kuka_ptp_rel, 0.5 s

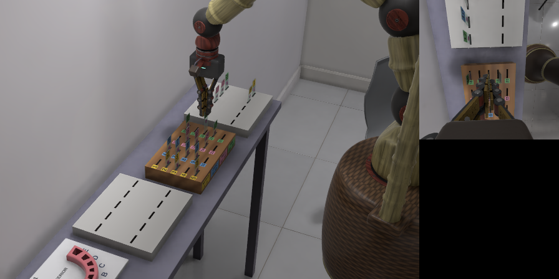R joints -7 20 32 84 0 44 80, 628 72 130, -1 -1 -100, -95 -30 1, 0. Torso joints 282. Base. Camera -365 1246 1083, 52 -63 -57, -76 -65 3

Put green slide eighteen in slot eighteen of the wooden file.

PTP_REL {A1 -0.05, A2 0.80, A3 0.54, A4 -0.13, A5 -0.01, A6 -1.22, A7 0.06}
